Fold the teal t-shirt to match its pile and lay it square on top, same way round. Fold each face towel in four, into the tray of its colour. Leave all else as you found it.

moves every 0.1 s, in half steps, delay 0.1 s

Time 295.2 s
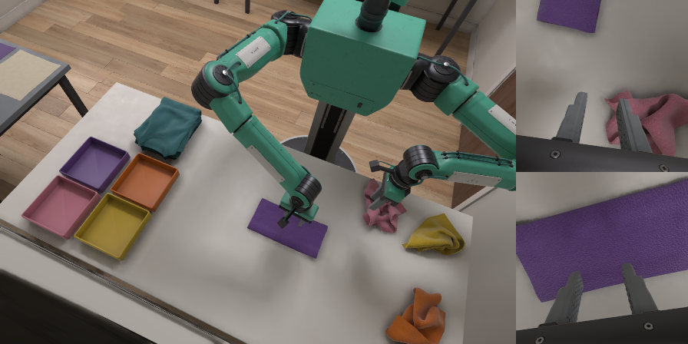C560 R539746345499600500410499544044e477646398 L598718350477597490537518591033e702671354

R502542494500494500500
R500536500e511518491
R499532502e509520492
R499524502e506520493
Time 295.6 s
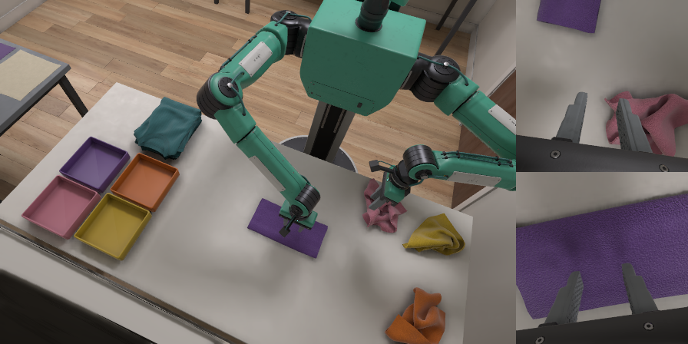C560 R539755344499600500409499542044e479651396 L598718350477597490537518591033e702671354

R499512504
hold
hold
hold
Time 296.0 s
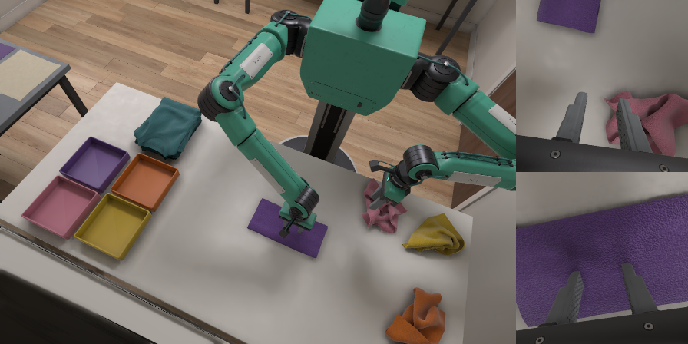C560 R539756344499600500409499542044e479652396 L598718350477597490537518591033e702671354

hold
R499502502
R499508502
R499512502
R499510502
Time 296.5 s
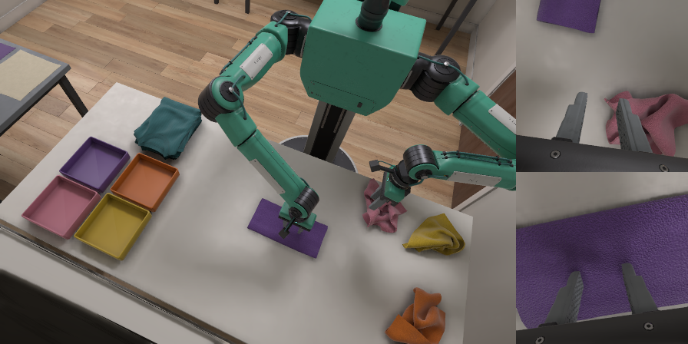C560 R539758344499600500409499542044e479653395 L598718350477597490537518591033e702671354

R499510502
R499510502
hold
hold
